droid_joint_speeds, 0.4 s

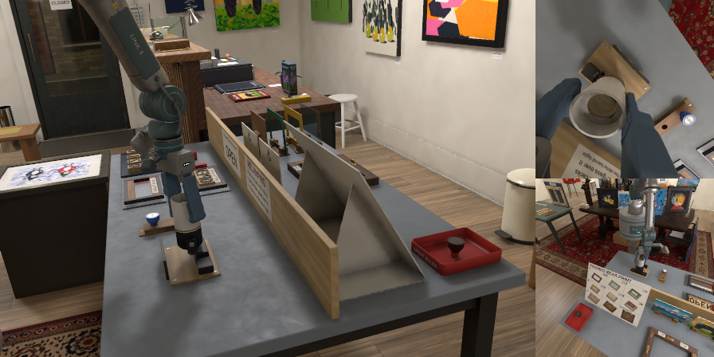R joints 1 55 101 1 25 2, 578 -11 125, -1 1 -100, 8 100 0, 65. Torso joints 389. Base. Camera -1 -817 559, 69 63 -36, 65 -76 -7

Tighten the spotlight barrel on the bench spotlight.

[0.06, 0.06, -0.19, 0.04, 0.12, 2.04, 0.50, 0.000, 0.000, 0.000, 0.000]
